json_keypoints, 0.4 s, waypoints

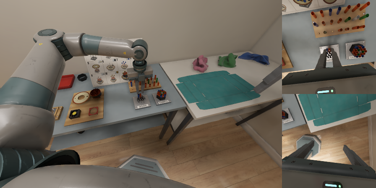R 447 -434 264, 0 0 -100, 0 -100 0, 128. L 530 96 72, 0 0 -100, 41 -91 0, 20. Base. Head 11 49. Camera 131 13 512, 64 12 -75, 19 -98 0
{"right": {"points": [447.1, -434.5, 384.4, 446.8, -360.2, 264.6, 446.8, -508.2, 264.2]}, "left": {"points": [529.9, 95.9, 191.7, 537.7, 78.0, 71.7, 521.3, 114.5, 71.8]}, "base": [0.0, 0.0, 0.000], "head": [0.189, 0.851]}

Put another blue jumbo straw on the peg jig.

{"right": {"points": [446.9, -434.0, 384.6, 446.7, -359.8, 264.6, 446.8, -507.8, 264.5]}, "left": {"points": [596.2, 156.4, 207.0, 603.9, 138.5, 86.9, 587.4, 174.9, 87.1]}, "base": [0.1, 0.0, 0.000]}
